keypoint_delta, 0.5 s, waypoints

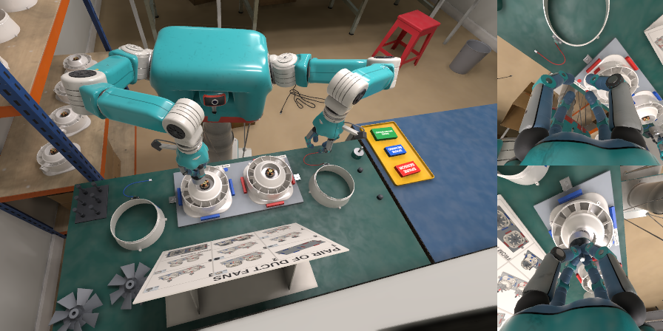R -110 605 360, 1 100 1, 79 -1 62, 1, tips 0 -6 123, 9 0 124, 0 9 124, -6 0 122. L 253 581 456, -1 100 -1, 19 -1 -98, 27, tips 0 20 123, 20 0 123, 0 -20 123, -21 0 123. Base. Camera 764, 5 84 54, 100 -6 0

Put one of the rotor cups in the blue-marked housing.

R521510510505500502498500496t501518488i471501479m503472480r522501484 L500500500500500495498500504t500501500i501500500m500500500r500500500 B500500500
